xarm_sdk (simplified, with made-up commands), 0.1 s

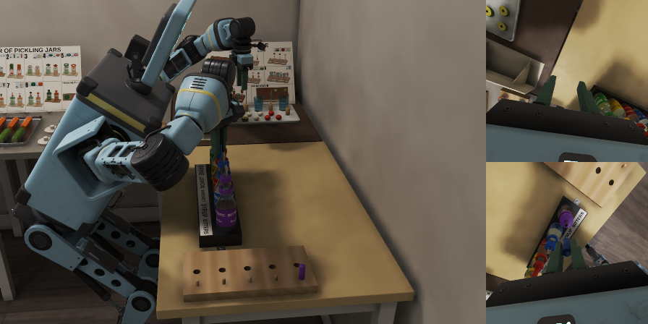R 394 -232 273, -1 0 -100, -62 -79 1, 15. L 449 340 260, 0 -1 -100, 34 -94 1, 42. Base. Camera 466 -1449 861, -1 89 -46, 100 1 1
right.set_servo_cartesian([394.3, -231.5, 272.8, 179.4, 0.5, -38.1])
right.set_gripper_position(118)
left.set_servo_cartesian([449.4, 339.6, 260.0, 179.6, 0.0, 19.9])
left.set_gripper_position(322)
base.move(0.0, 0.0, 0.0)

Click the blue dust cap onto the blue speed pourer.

right.set_servo_cartesian([400.6, -190.9, 277.3, 179.7, 0.5, -38.0])
right.set_gripper_position(0)
left.set_servo_cartesian([449.6, 339.3, 260.1, 179.6, 0.0, 19.9])
base.move(0.0, -0.1, 0.0)
